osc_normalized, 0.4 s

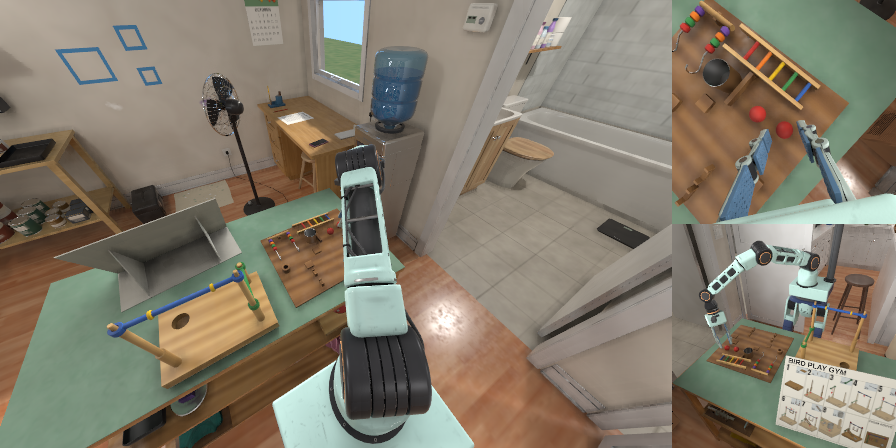R 609 -295 58, 17 28 -94, 85 -53 -1, 47. Base. Camera -9 94 750, 61 -36 -70, -50 -87 0

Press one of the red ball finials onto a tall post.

[0.026, 0.042, -0.137, 0.000, 0.000, 0.000, 0.31, 0.000, 0.000, 0.000]
